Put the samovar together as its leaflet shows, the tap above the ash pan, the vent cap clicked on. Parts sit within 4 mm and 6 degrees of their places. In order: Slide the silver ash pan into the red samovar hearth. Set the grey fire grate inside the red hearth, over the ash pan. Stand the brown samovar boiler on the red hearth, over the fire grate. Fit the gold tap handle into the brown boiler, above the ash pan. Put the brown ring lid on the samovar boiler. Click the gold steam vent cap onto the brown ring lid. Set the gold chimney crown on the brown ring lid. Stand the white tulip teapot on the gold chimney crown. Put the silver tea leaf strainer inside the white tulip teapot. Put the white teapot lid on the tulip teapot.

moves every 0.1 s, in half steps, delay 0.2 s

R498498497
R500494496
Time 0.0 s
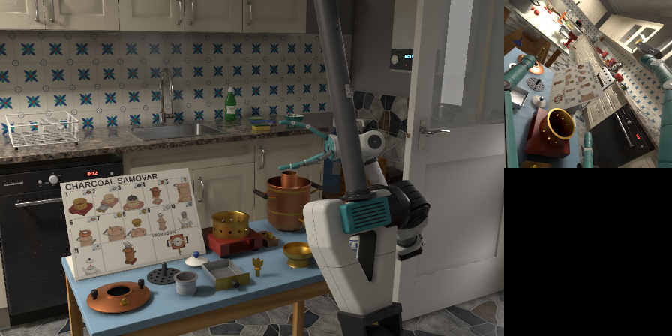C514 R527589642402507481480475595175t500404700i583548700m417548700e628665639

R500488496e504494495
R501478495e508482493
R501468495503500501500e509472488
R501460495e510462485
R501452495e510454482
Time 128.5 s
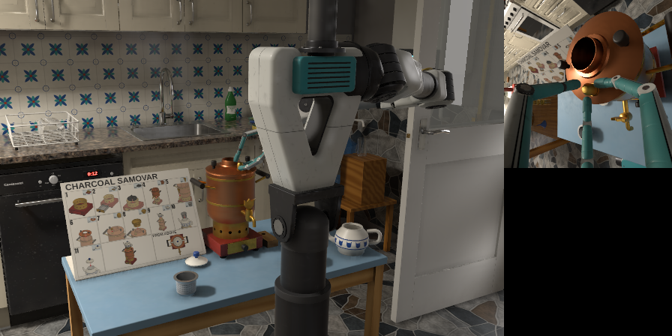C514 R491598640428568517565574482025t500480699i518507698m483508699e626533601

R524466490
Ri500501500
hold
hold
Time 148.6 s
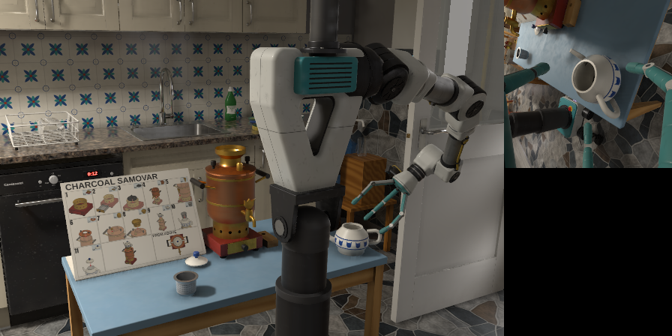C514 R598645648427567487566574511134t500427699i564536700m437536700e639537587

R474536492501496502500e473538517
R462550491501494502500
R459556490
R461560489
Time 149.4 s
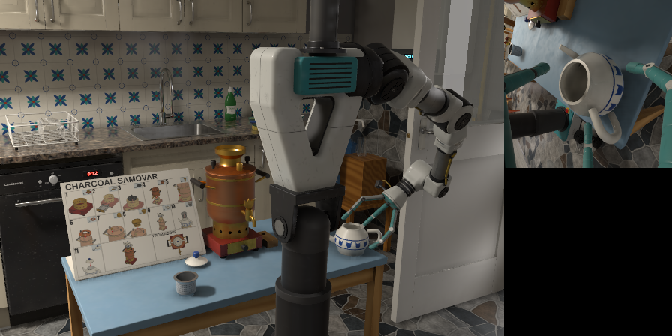C514 R589660646427566485565575513134t500427699i564536700m437536700e633547591

R490512495
hold
hold
hold
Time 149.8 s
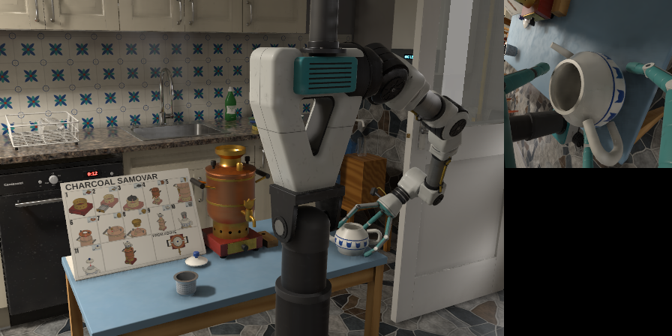C514 R586665646427567485565575513134t500427699i564536700m437536700e631552591

Rt500504500i498499500m502499500
Rt500506500i496498500m504498500
Rt500506500i496498500
Rt500506500i496498500m504498500
Rt500506500i496498500m504498500
Rt500506500i496498500m504498500
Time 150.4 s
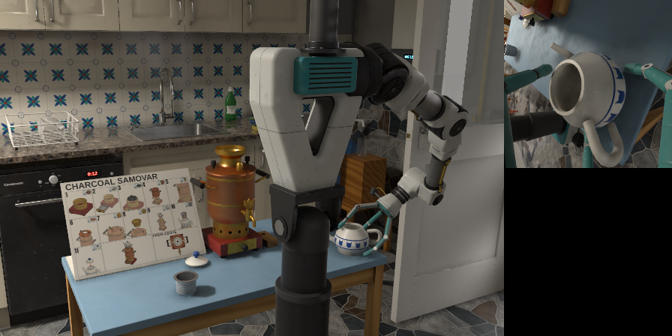C514 R586665646427567485565575513125t500432699i560535700m440535700e631551591

Rt500506500i496498500m504497500
Rt500501500i496498500m504497500
Ri496498500m504497500
Ri496498500m504498500
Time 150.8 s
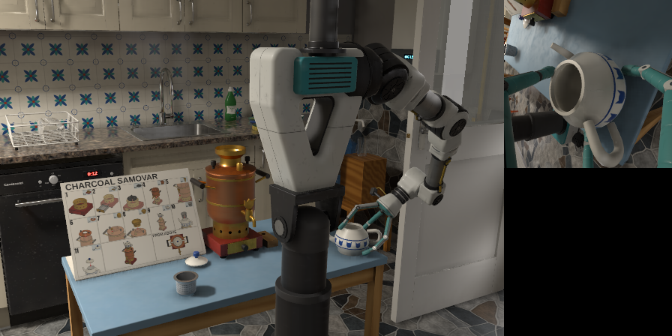C514 R585665646427567485565575513115t500438699i556532700m444532700e631551591

Ri496497500m505498500
Ri496497500m505498500
Ri499500500m504498500
Ri500501500m504497500
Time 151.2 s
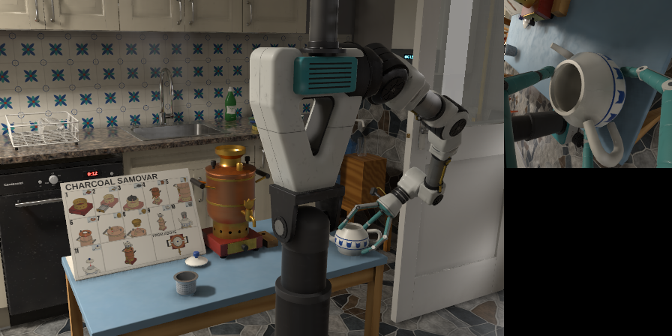C514 R586665646427567485565574513108t500437699i552530699m449529699e631551591

Rt500507500i492496500m507496500
Rt500513500i484490499m514492499
Rt500519499i477486498m520488498
Rt500518500m520488498
Ri479486499
Rt500516500
R498492497500498500500
R492472498500496500500
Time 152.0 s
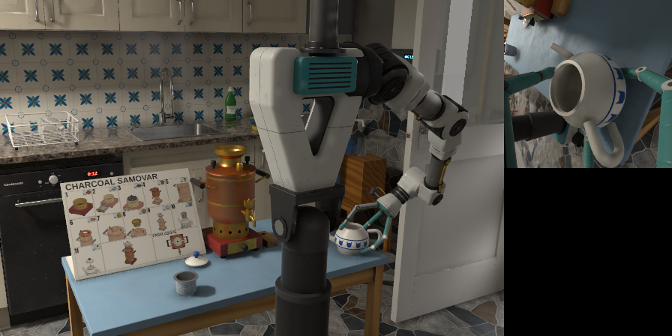C514 R585665646427567485566574513103t500440699i550530699m453528699e631551591

R480444498500494500500
R457412503501490502500
R438390502501486502500
R420380506501484502500i480485498m520486498
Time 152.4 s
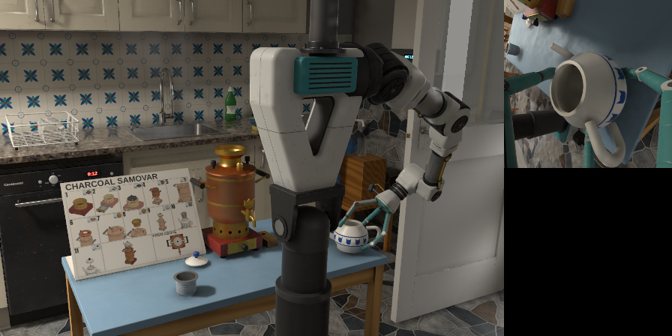C514 R584660646428567483565574515103t500441699i551530700m453529699e632549591

R413380506500484500500
R410384505500484500500
R408386507498484501500
R408386507498482501500
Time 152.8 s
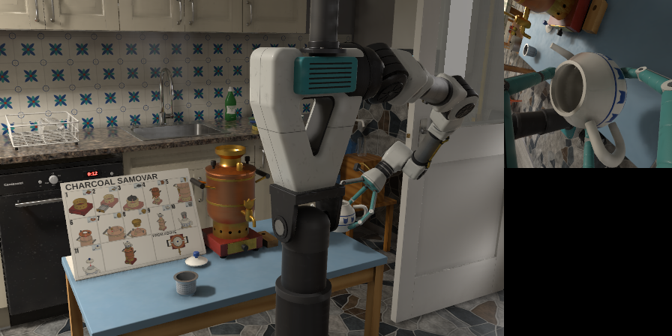C514 R571641647430567477564574521103t500441699i551530699m453529699e636538591

R405386506498482501500
R405386506500482500500e475486529
R407388505500484500500
R408386507501484502500
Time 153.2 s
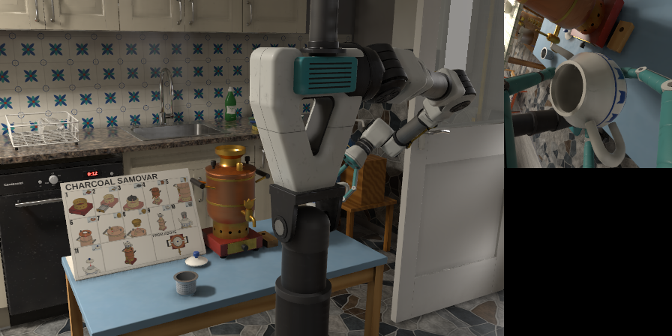C514 R555623648432567470561574527103t500441699i551530699m453529699e635533593

R407388505501484502500
R405386506499482503500
R405388506500484500500
R405388506500484500500
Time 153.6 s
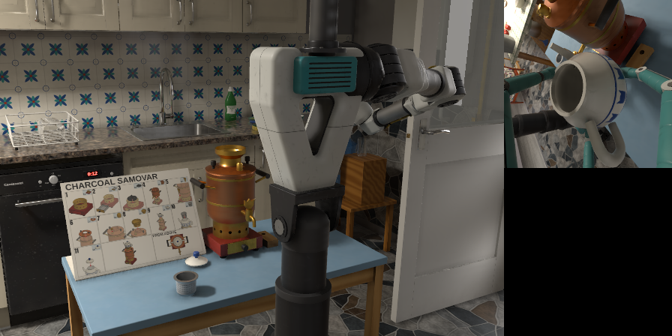C514 R540604649435567464558574533103t500441699i551530699m453529699e630531598

R405388506500484500500e433486552
R403392505500482500500
R398396506500482500500
R389404506500484500500
